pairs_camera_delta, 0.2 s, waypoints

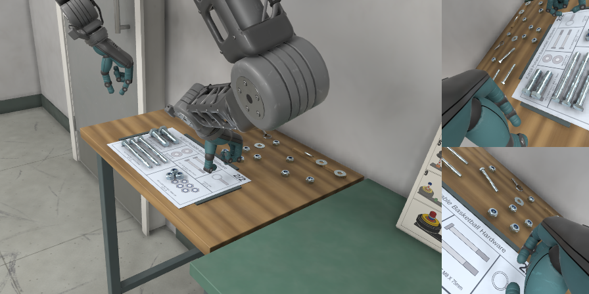R -1 53 1072, -6 89 46, 67 -31 67, 17, tips 17 24 107, 17 69 108, 6 44 74, -10 40 65. L -289 -160 1228, -15 88 45, -99 -10 -13, 4, tips 15 -33 124, 16 -61 126, 6 -44 74, -10 -40 66. Base. Camera 568, 5 -89 -46

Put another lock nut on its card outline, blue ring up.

R: position x=+42 y=+1 z=+4 rotation rx=-0.5 ry=+7.7 rz=+4.0 grip=+1 thumb thumb_x=+0 thumb_y=+0 thumb_z=+1 index index_x=+0 index_y=+0 index_z=+0 middle middle_x=+0 middle_y=+0 middle_z=+1 ring ring_x=+0 ring_y=+0 ring_z=+0 | L: position x=+0 y=+0 z=+0 thumb thumb_x=+0 thumb_y=+0 thumb_z=+0 index index_x=+0 index_y=+1 index_z=+0 middle middle_x=+0 middle_y=+0 middle_z=+0 ring ring_x=+0 ring_y=-1 ring_z=-1 | base forward=+0 left=+0 turn_left=+0.0
